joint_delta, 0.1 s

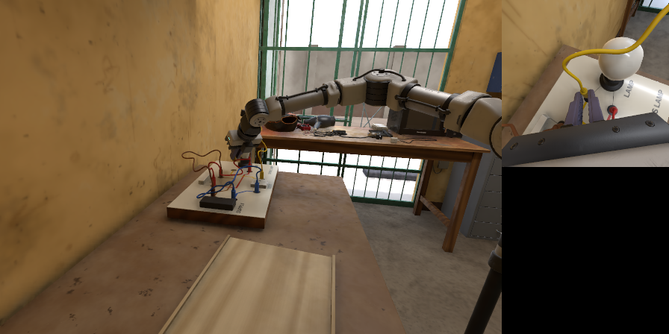R joints 51 103 -109 78 65 -64 83, 928 -255 97, 47 -46 -76, -70 -71 -1, 11. Torso joints 595. Base. Camera 610 628 360, 27 -91 -31, -96 -29 3

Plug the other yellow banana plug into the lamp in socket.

R499487489506469507523489 B500500500
